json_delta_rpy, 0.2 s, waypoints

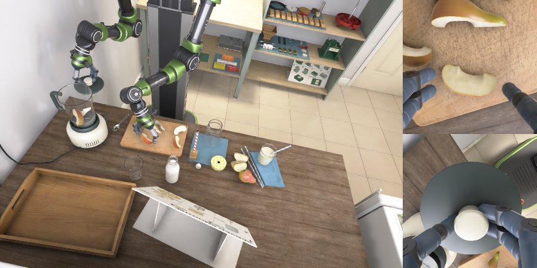R 366 -296 183, 0 0 -100, -86 50 0, 23, tips 0 -21 144, 12 19 146, -12 20 146. L 517 31 44, 0 0 -100, 43 90 0, 80, tips 0 48 145, 12 -49 147, -12 -49 147. Base. Camera 1220 289 1010, -63 0 -78, -15 98 12

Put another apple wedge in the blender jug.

{"right": {"position": {"x": -0.1, "y": 0.1, "z": 0.2}, "grip": 0.06, "thumb": {"thumb_x": 0.0, "thumb_y": 29.6, "thumb_z": -13.4}, "index": {"index_x": 0.0, "index_y": -25.5, "index_z": -11.6}, "middle": {"middle_x": 0.0, "middle_y": -29.4, "middle_z": -14.6}}, "left": {"position": {"x": -0.1, "y": 0.4, "z": -9.7}, "rotation": {"roll": -0.1, "pitch": -0.1, "yaw": 0.0}, "grip": 0.55, "thumb": {"thumb_x": 0.0, "thumb_y": -6.0, "thumb_z": 0.0}, "index": {"index_x": 0.0, "index_y": 5.0, "index_z": 0.0}, "middle": {"middle_x": 0.0, "middle_y": 5.0, "middle_z": 0.0}}, "base": {"forward": 0.0, "left": -0.1, "turn_left": 0.0}}
